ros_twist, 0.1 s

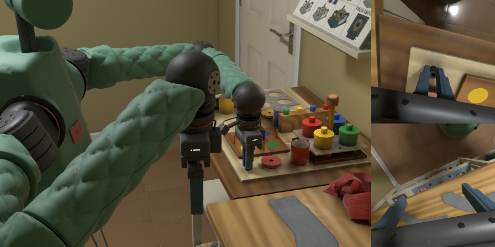R 447 -425 1124, 0 0 -100, 0 100 0, 110. L 609 92 872, -1 0 -100, -19 98 0, 14. Base. Camera 436 -1180 1603, 0 91 -42, 100 -1 -4

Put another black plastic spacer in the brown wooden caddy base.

right_twist: {linear: {x: 0.000, y: 0.000, z: 0.000}, angular: {x: 0.00, y: 0.00, z: 0.00}}
right_gripper: {position: 0.110}
left_twist: {linear: {x: 0.073, y: 0.111, z: 0.129}, angular: {x: 0.00, y: 0.00, z: 0.00}}
left_gripper: {position: 0.008}
cmd_vel: {linear: {x: 0.000, y: 0.000}, angular: {z: 0.00}}
